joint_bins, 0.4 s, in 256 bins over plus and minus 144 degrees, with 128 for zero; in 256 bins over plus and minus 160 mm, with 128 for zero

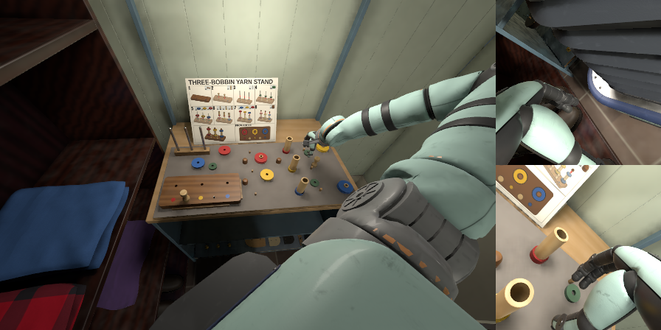R joints 20 113 -60 118 44 -39 113, 332 -547 941, 0 0 -100, 80 -60 0, 44, tips 12 11 104, 18 67 105, 4 68 105. L joints -16 14 -32 42 -36 3 38, 39 246 467, -25 13 -96, -85 44 28, 81, tips 13 10 103, 18 -89 104, 3 -90 105. Torso joints 311. Base. Head -36 48. Camera 85 -47 1435, 50 -39 -77, -58 -81 3

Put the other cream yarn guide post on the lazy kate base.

125 131 123 123 119 137 136 139 128 128 128 128 128 128 128 128 128 128 128 128 128 128 128 128 255 128 128 128 128 128 128 128 128 128 128 128 128 128 128 128
